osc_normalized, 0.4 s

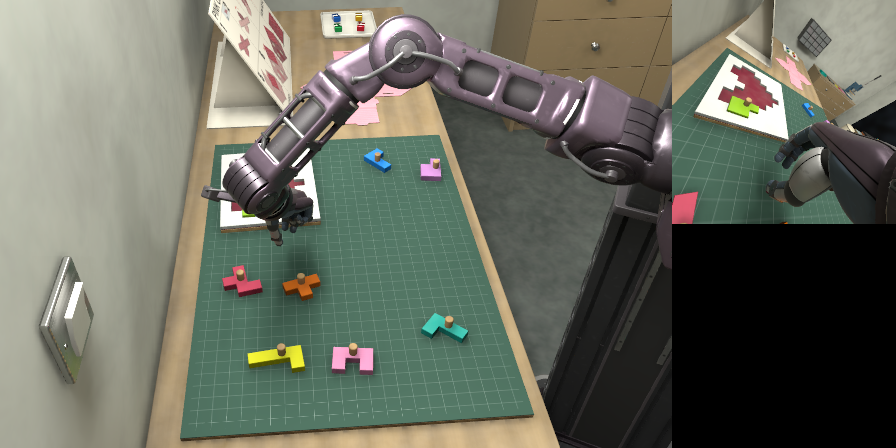R 196 -615 76, 0 0 -100, -100 -2 0, 23, tips 13 21 105, 20 56 105, 6 57 106, -8 34 55, -18 33 50. Base. Camera 859 -207 788, -67 -32 -67, -42 91 -1

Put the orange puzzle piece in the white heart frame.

[0.210, 0.252, -0.056, 0.009, 0.007, -0.262, 0.44, 0.000, 0.000, 0.000, 0.000, 0.000, 0.000, 0.000, 0.000, 0.000, 0.000, 0.000, 0.000, 0.000, 0.000, 0.000, 0.000, 0.000, 0.000]
